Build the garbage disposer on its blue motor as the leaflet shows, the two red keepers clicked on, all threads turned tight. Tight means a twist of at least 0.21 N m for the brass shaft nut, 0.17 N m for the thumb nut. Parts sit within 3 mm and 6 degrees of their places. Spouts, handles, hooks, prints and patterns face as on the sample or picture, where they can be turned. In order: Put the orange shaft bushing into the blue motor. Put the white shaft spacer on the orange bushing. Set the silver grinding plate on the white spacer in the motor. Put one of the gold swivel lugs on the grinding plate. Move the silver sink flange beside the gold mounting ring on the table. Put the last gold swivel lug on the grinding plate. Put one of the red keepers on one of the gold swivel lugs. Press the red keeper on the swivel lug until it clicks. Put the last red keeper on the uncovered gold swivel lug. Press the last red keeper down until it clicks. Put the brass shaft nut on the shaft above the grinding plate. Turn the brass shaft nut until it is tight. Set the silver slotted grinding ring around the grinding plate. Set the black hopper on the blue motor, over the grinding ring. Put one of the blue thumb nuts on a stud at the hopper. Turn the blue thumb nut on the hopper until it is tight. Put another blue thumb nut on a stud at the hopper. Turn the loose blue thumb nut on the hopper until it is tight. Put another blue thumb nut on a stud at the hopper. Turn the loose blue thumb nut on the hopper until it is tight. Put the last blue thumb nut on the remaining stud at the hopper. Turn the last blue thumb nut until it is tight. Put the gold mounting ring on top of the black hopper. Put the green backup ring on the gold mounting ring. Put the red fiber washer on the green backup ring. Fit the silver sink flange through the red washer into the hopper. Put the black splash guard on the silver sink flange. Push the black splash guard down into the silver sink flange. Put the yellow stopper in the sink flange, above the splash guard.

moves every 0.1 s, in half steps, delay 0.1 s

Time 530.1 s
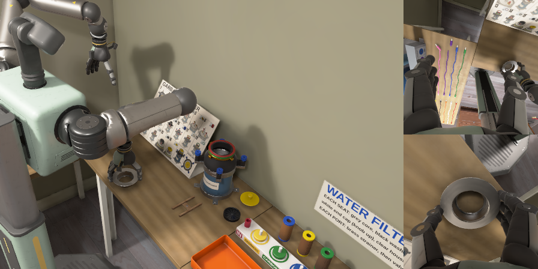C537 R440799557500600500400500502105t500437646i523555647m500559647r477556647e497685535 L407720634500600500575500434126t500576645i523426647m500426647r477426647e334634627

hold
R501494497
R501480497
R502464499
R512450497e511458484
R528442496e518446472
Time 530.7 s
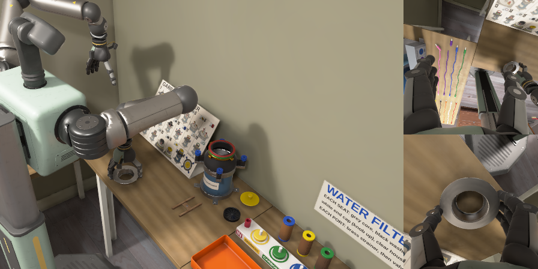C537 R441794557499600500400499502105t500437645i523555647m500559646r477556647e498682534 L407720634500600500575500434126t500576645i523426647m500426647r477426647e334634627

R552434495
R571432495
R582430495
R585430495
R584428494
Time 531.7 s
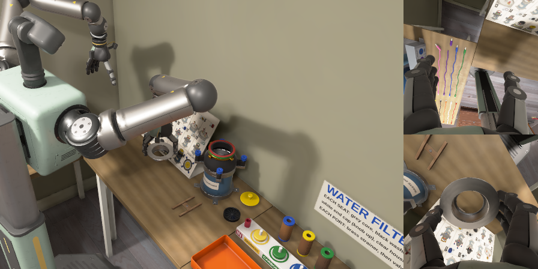C537 R480756556499600500400499501105t500437645i523555647m500559646r477556647e510655497 L407720634500600500575500434126t500576645i523426647m500426647r477426647e334634627

R575422494e494472454
R582432495e495478463
R594448494e496486472
R598464494e498492482
R603476493e500500493
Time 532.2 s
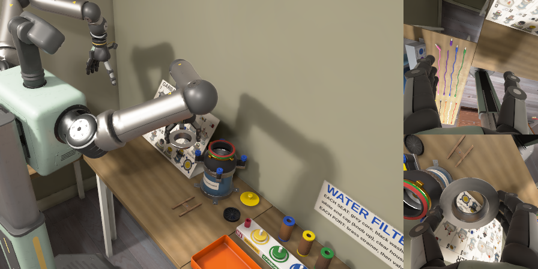C537 R503739555499600500400499500105t500437645i523555647m500559646r477556647e509648484 L407720633500600500575500434126t500576645i523426647m500426647r477426647e334634627

R604482495e499500503
R605490494e500502512
R604492495e500502519
R590498496e500504526
R572504497e501508528
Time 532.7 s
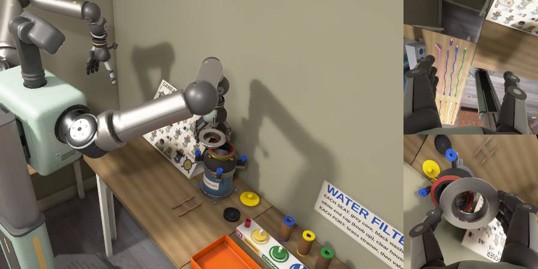C537 R531736553499600500400499500105t500437645i523555647m500559646r477556647e509648484 L407720633500600500575500434126t500576645i523426647m500426647r477426647e334634627

R546512497e502510522
R519516497e503510512
R503510498502500499500e503506508
R497500499
hold
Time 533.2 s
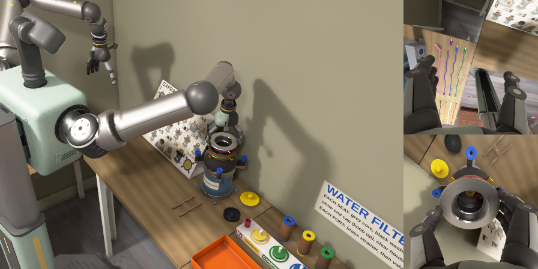C537 R540740553499600500400499500105t500437645i523555647m500559646r477556647e510650487 L407720633500600500575500434126t500576645i523426647m500426647r477426647e334634627

hold
hold
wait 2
R494496499
hold
R496496500
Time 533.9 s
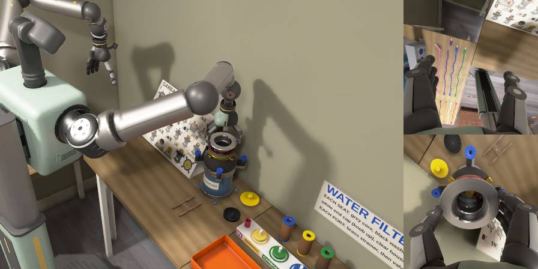C537 R540740553499600500400499500105t500437645i523555647m500559646r477556647e510650487 L407720633500600500575500434126t500576645i523426647m500426647r477426647e334634627

hold
hold
hold
R498500497
R498506497498500501500i500494501m500489501r500493501
R498508497
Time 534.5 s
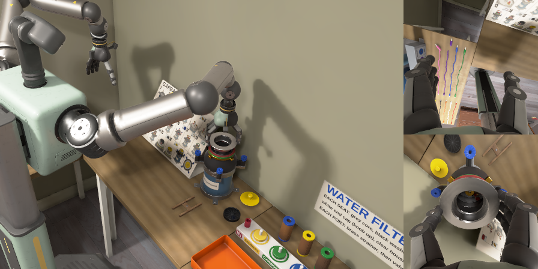C537 R540740553499600500400499500105t500437645i523555647m500559646r477556647e510650487 L407720633500600500575500434126t500576645i523426647m500426647r477426647e334634627

R498508497
R498508497499500498500
R498506497
R497506499
R497508499
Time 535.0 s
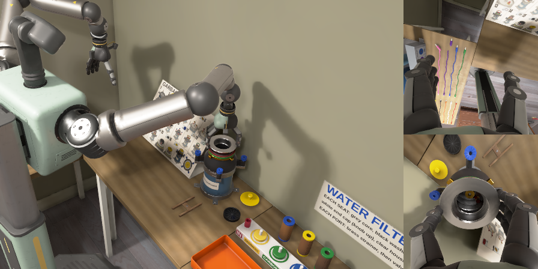C537 R540743553499600499400499500105t500437645i523555647m500559646r477556647e510651487 L407720633500600500575500434126t500576645i523426647m500426647r477426647e334634627

R499508498
R499508498
R496508498
R496508498
R497506499
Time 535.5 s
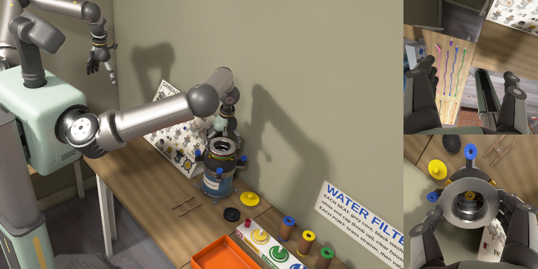C537 R540746553499600499400499500105t500437645i523555647m500559646r477556647e511653488 L407720633500600500575500434126t500576645i523426647m500426647r477426647e334634627

R499506498
R497506499
R497506499
hold
R499500498
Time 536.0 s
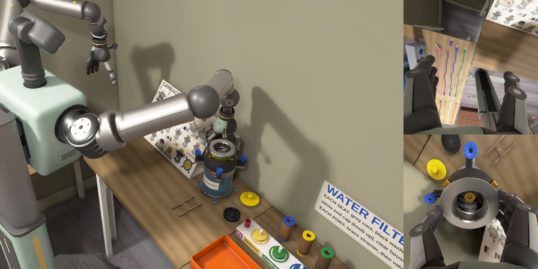C537 R540748553499600499400499500105t500437645i523555647m500559646r477556647e511654488 L407720633500600500575500434126t500576645i523426647m500426647r477426647e334633627

hold
hold
R496500498t500512502i500496500m500491501r500494501
Rt500504501i500499500m500497500r500498500
Rt500499500i500501500m500501500r500501500
hold
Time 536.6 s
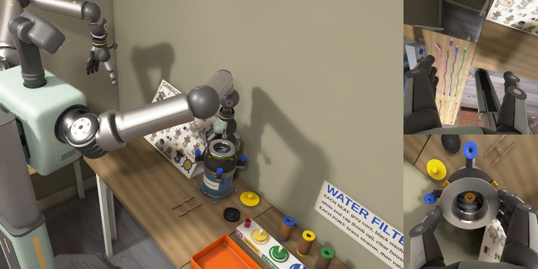C537 R540749553500600499400500500105t500436645i523555647m500559646r477556647e512654488 L407720633500600500575500434126t500576645i523426647m500426647r477426647e334634627

R499498498i500501500m500501500r500501500
Rt500499500i500501500m500501500r500501500
Rt500497500i500503500m500503500r500503500
Rt500494500i500509500m500506500r500508500
Rt500494500i500511500m500508501r500510500
Rt500495500i500511500m500507501r500510500
Ri500507499m500504500
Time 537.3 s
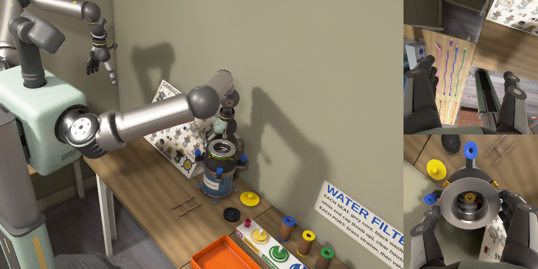C537 R540749553499600499400499500122t500429645i523566647m500569646r477566647e512654488 L407720633500600500575500434126t500576645i523426647m500426647r477426647e334634627

Rm500501500
Rr500501500
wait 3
R497484499
R498468497
R504462488
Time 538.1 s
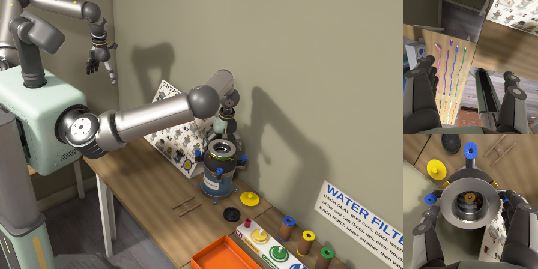C537 R540748553499600499400499500126t500427645i523571647m500571647r477571647e511654488 L407720633500600500575500434126t500576645i523426647m500426647r477426647e334634627

R510462475
R517466449
R521472425
R516490406e498500427
R509510399
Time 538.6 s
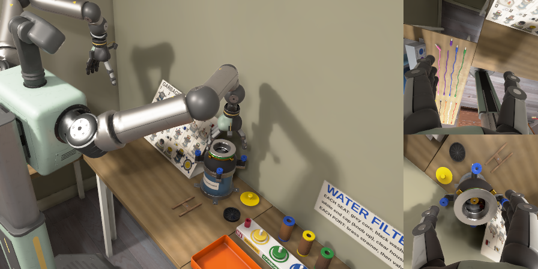C537 R544739543499600499400499500126t500427645i523571647m500571647r477571647e511651479 L407720634500600500575500434126t500576645i523426647m500426647r477426647e334634627

R499532403500502500500
R495552411
R493566423
R493578438
R497588452499502498500e504558466
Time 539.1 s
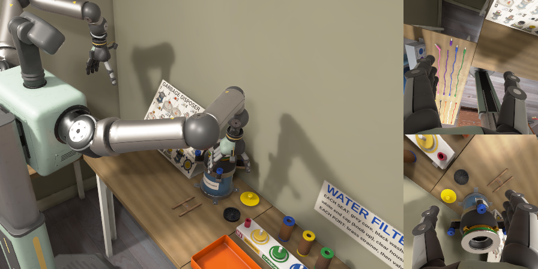C537 R544749518499600500400499501126t500427645i523571647m500571647r477571647e510659456 L407720633500600500575500434126t500576645i523426647m500426647r477426647e334634627

R505594463501502497500e506564477
R516596480e511562498
R527594497e515550524
R534586512e518542539
R535574520e518536546
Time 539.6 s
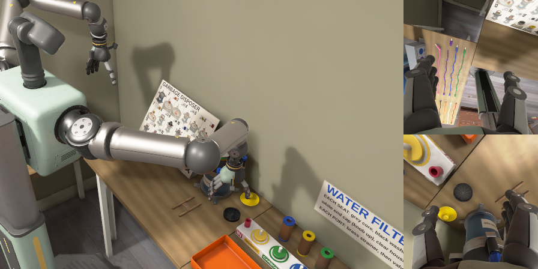C537 R547775510499600499400499502126t500427645i523571647m500571647r477571647e513675453 L407720633500600500575500434126t500576645i523426647m500426647r477426647e334634627

R522558516502502499500
R508538509
R499516503
hold
hold
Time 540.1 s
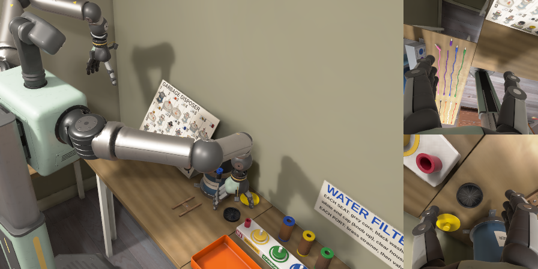C537 R553789514500600500400500503126t500427645i523571647m500571647r477571647e515681460 L408720633500600500575500434126t500576645i523426647m500426647r477426647e334634627

hold
hold
Ri500502499r500502499
Rt500499500i500510496m500501500r500510496
Rt500498500i500521490m500502500r500520491
